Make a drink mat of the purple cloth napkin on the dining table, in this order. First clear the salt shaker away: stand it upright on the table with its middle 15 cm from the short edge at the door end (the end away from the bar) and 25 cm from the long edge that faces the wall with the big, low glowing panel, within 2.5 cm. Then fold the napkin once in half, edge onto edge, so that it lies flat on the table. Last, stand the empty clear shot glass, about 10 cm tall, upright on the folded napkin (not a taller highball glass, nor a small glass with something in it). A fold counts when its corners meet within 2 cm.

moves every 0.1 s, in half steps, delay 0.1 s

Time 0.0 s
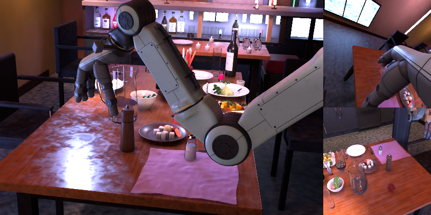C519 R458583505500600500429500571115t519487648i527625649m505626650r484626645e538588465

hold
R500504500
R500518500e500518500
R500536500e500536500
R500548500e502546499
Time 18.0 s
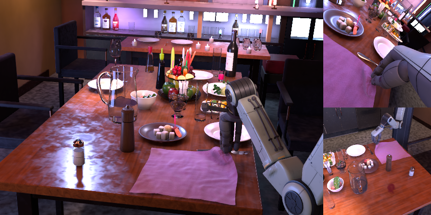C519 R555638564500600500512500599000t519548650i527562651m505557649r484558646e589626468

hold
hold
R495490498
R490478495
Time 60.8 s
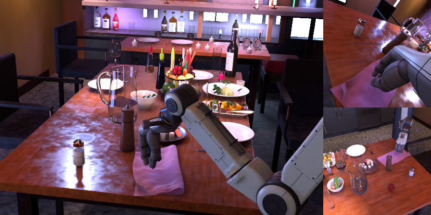C519 R493638532501600499455501589004t519545649i527568650m505568650r484568646e571623463

R483518459492528495500
R482520456492530495500
R482518456492530496500
R487518458492524496500
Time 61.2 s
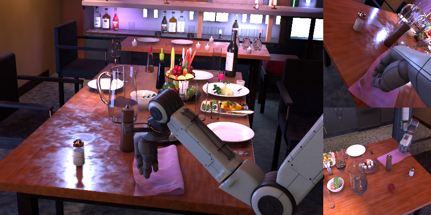C519 R489642522503600492476508597004t519545649i527568650m505568650r484568646e566622461

R493520464495516498500
R499520467497510499500
R501520468500508500500
R501516474500506500500
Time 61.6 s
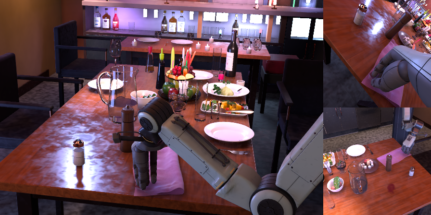C519 R488646515503599490485510598004t519545649i527568650m505568650r484568646e565622458

R500512481
R499512485
R501512491
R501508496
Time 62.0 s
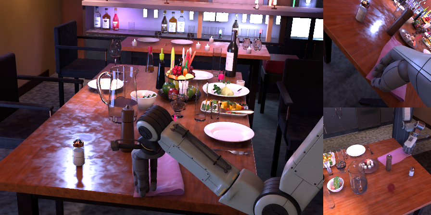C519 R488649511503599490487510599004t519545649i527568650m505568650r484568646e567623456

hold
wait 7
R500504500i501501500
R500496500
R501484502
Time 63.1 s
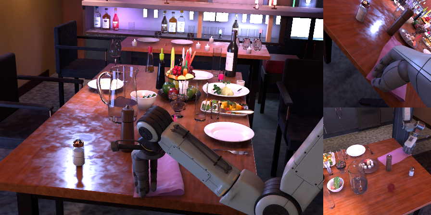C519 R488649511503599490487510599004t519545649i527567650m505568650r484568646e567623455

R503468508500498500500
R505458515503496501500i499500500
R507462531504488501500
R511472549505478502500
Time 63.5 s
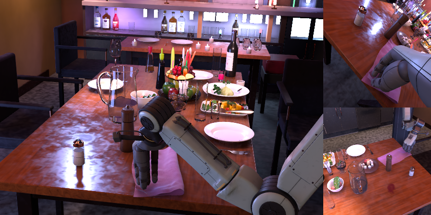C519 R489642514503600491484509598004t519545649i527568650m505568650r484568646e566623457

R515480560508474504500
R517482566508472504500
R515484560508472504500
R513486553506476504500
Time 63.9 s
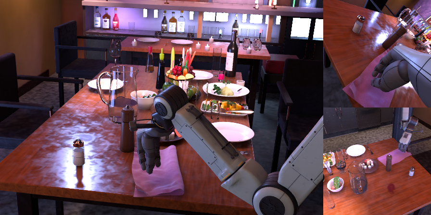C519 R493637527502600497464504593004t519545649i527568650m505568650r484568646e568623461

R509490537506484504500
R506494523503492503500
R503498509
hold
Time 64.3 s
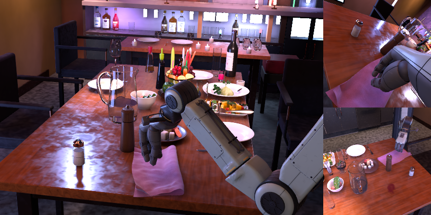C519 R494636535500600500454500589004t519545649i527568650m505568650r484568646e571623465

hold
R497502491501502497500
R493502479502508493500
R485506465500516489500
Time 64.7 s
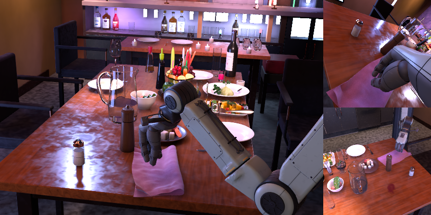C519 R494636533501600500455501590004t519545649i527568650m505568650r484568646e570623465

R480508450498520484500
R477510442498524482500
R476510441498526482500
R478510444498522482500
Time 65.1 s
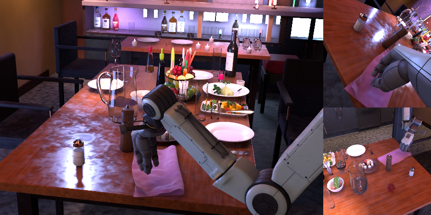C519 R490638522513599498471506596004t519545649i527568650m505568650r484568646e563621461

R482512451496518484500
R489516464497516491500
R494520472497512497500
R498522477497510499500
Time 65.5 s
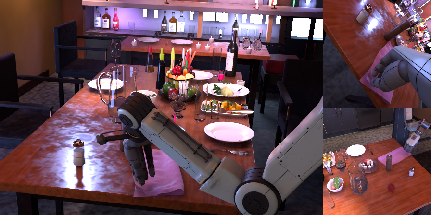C519 R487641512521597494486510599004t519545649i527568650m505568650r484568646e556617458

R498522482499508498500
R496520484500504500500
R499518485
R500516489
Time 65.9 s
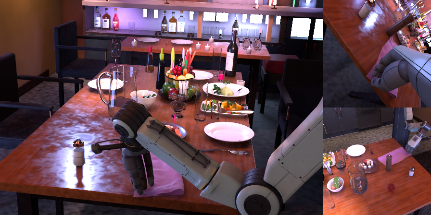C519 R486646508522597492490510599004t519545649i527568650m505568650r484568646e556618457

R499514492
R498512494
R499510498
R500506500
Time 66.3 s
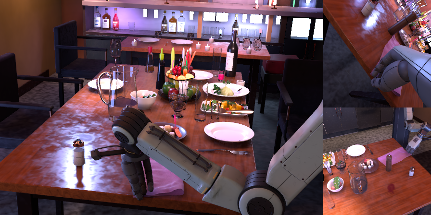C519 R486648506522597492490510599004t519545649i527568650m505568650r484568646e557619455

hold
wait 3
R502498499
R502488499
R501474502
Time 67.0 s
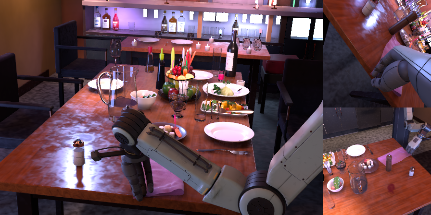C519 R486649506521597492490510599004t519545649i527568650m505568650r484568646e557619455

R501462508501498502500
R504456518501494504500
R512464538503486508500
R519478559505478513500
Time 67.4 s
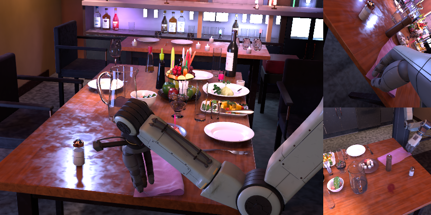C519 R487641508520598493488509599004t519545649i527568650m505568650r484568646e556618456

R523486570504474516500
R525488574502472518500
R524488572502472518500
R522490567502474516500
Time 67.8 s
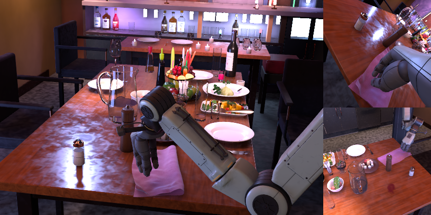C519 R491637523510600498469505595004t519545649i527568650m505568650r484568646e564621461

R516492550502480512500
R510496528501488508500
R504496511
R501498504
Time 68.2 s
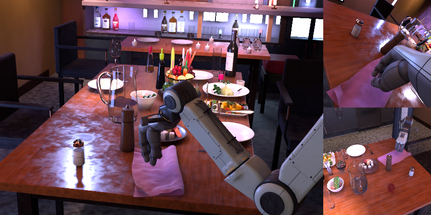C519 R494636535500600500454500589004t519545649i527568650m505568650r484568646e571623465

hold
hold
R495504493500506500500t500497500i500503500m500503500r500503500
R492508484502512499500t500493500i500506500m500507500r500507500
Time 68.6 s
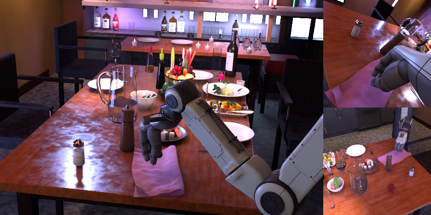C519 R494636535500600500454500589004t519545649i527568650m505568650r484569646e571623465

R488512472502520499500t500490500i500509500m500510500r500509500
R483514464501528497500t500492500i500508500m500508500r500508500
R479516461501530497500
R479516461499530498500
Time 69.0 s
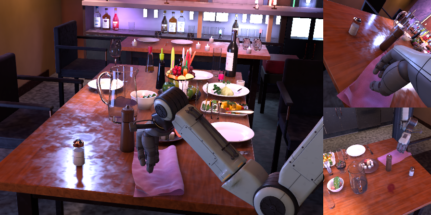C519 R491638528501600501470500596024t519535649i527578650m505578650r484578646e569623461

R482516462499530498500
R483518464499528498500
R488522472499518498500
R493524481499508498500
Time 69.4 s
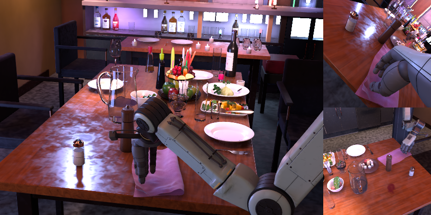C519 R487642520502600500492500600026t519534649i527579650m505579650r484580646e564622458

R498524488
R499524492
R499522496500500500500
R499516498t500504500i500499500m500499500r500498500
